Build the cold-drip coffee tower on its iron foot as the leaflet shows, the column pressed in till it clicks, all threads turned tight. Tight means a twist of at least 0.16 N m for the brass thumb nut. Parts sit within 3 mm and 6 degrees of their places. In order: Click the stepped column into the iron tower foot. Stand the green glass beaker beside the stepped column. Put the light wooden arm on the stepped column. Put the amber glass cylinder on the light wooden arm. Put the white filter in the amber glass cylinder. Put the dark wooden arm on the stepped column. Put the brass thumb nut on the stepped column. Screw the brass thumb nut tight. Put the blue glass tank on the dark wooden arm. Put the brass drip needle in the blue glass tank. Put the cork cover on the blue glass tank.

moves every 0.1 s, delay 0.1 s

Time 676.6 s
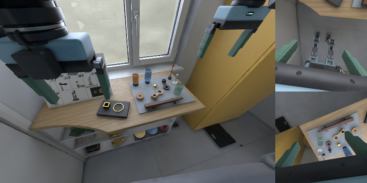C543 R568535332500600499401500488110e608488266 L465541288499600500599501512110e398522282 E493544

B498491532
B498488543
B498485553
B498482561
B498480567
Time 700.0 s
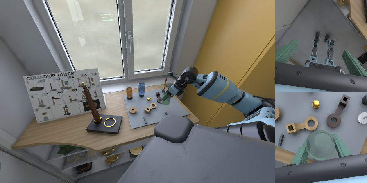C536 R537602368468591526562500578056e618566312 L436544250500600499567501575110e390525200 E452536

R442499479500484501500
R442500479500484501500
R442500479500484500500
R442500479500484500500
R443499480500485501500
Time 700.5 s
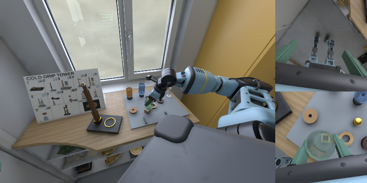C536 R506602357462591515536500593056e603551333 L436544250500600499567501574110e390525200 E452536

R443500479500485501500
R443500479500484501500e447473530
R443501480500484501500e443474524
R443504480500484500500e440477520
R445509481500484500500
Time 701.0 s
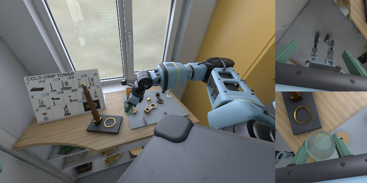C536 R478604346459591504510500600056e573537348 L435545250500600499567501575110e389526200 E452536

R449511483500486501500
R457512485500488501500
R469510489500491501500
R481507494500494501500
R491503498
